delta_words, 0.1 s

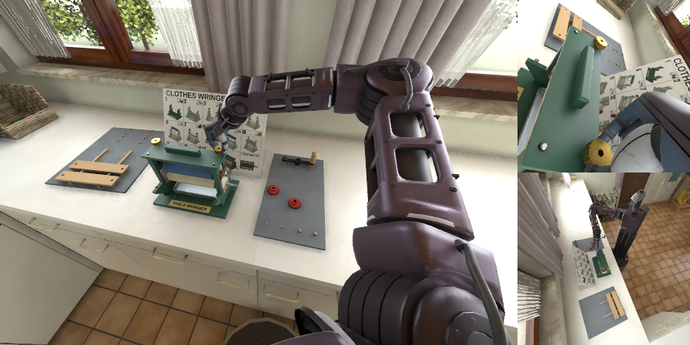R -118 349 432, 1 100 0, -81 1 59, 11, tips 11 23 104, 13 56 105, 6 37 53, -8 36 47, -18 35 43. Base. Head -28 46. Camera 560, 0 72 69, 100 0 0

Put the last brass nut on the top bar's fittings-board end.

R right 0 cw 29 close 11t503517494i503483495m500500500r500500500l500500500
